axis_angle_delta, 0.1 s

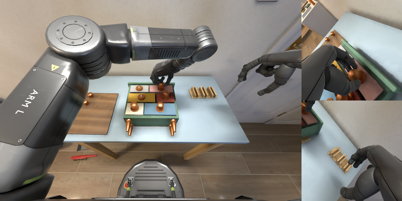R 381 -345 229, 0 0 -100, 94 33 0, 55, tips 15 12 125, 24 81 125, 6 82 125, -10 40 66, -22 39 59. L 487 -55 137, 0 0 -100, -31 -95 0, 23, tips 15 -27 125, 24 -65 126, 7 -66 126, -10 -40 66, -22 -39 59. Base. Head 0 46. Camera 133 -3 469, 60 0 -80, 0 -100 0

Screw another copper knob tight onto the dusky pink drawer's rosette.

right position: 0.0 0.0 0.0; gripper: 5.5; thumb: 0.0 -0.1 0.0; index: 0.0 0.0 0.0; middle: 0.0 0.0 0.0; ring: 0.0 0.0 0.0; little: 0.0 0.1 0.0
left position: 0.0 0.0 0.0; rotation: 0.06 0.17 -0.98 0.3; gripper: 0.8; thumb: 0.0 -0.3 -0.1; index: 0.0 0.4 0.0; middle: 0.0 0.3 0.0; ring: 0.0 0.0 0.0; little: 0.0 0.0 0.0
base: 0.0 0.0 0.0
